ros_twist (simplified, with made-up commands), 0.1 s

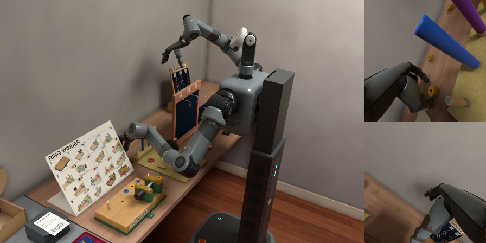R 501 -67 432, 0 0 -100, 100 0 0, 96, tips 17 -13 122, 29 106 123, 6 107 125, -18 107 121. L 579 316 32, 23 28 -93, -88 47 -8, 26, tips 17 -17 123, 26 -76 125, 6 -44 75, -13 -40 67. Base. Camera -501 1527 1069, 44 -76 -47, -85 -52 4

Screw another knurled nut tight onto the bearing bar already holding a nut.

right_twist: {linear: {x: 0.000, y: 0.000, z: 0.000}, angular: {x: 0.00, y: 0.00, z: 0.00}}
right_gripper: {position: 0.096}
right_thumb: {thumb_x: 0.000, thumb_y: 0.000, thumb_z: 0.000}
right_index: {index_x: 0.000, index_y: 0.000, index_z: 0.000}
right_middle: {middle_x: 0.000, middle_y: 0.000, middle_z: 0.000}
right_ring: {ring_x: 0.000, ring_y: 0.000, ring_z: 0.000}
left_twist: {linear: {x: 0.003, y: 0.005, z: -0.038}, angular: {x: 0.00, y: 0.00, z: 0.00}}
left_gripper: {position: 0.026}
left_thumb: {thumb_x: 0.000, thumb_y: 0.000, thumb_z: 0.000}
left_index: {index_x: 0.000, index_y: 0.000, index_z: 0.000}
left_middle: {middle_x: 0.000, middle_y: 0.000, middle_z: 0.000}
left_ring: {ring_x: 0.000, ring_y: 0.000, ring_z: 0.000}
cmd_vel: {linear: {x: 0.000, y: 0.000}, angular: {z: 0.00}}
